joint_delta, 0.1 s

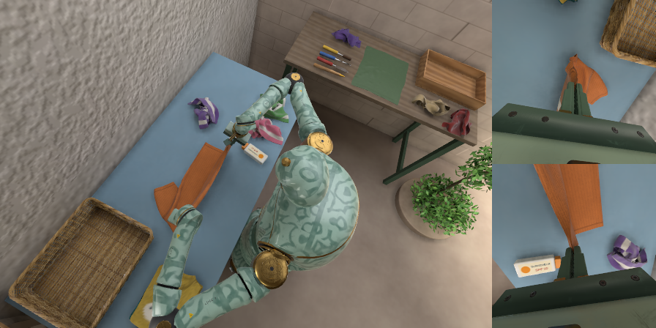R joints 106 57 -99 133 -135 98 -42, 429 -217 160, 25 0 -97, 97 0 25, 3. L joints 100 57 -91 133 107 -103 19, 430 216 162, 26 0 -97, 97 1 26, 3. Torso joints 272. Base. Camera 222 329 1148, 9 -43 -90, -90 -42 12

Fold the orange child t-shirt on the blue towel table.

R475506488521489494520497 L477508486522485507513497 B500500500
